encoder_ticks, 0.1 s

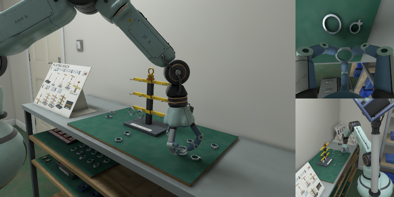R joints 50 46 83 3 38 64, 363 -484 54, 2 -14 -99, -42 -90 12, 36, tips 0 -27 131, 22 13 131, -23 13 131. Torso joints 271. Base. Camera -154 -762 356, 75 62 -23, 64 -77 4
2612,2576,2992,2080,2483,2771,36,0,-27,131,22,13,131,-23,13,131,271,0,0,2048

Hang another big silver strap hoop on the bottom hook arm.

2574,2482,3191,1970,2216,2776,22,0,-13,124,4,3,118,-5,3,118,271,0,0,2048
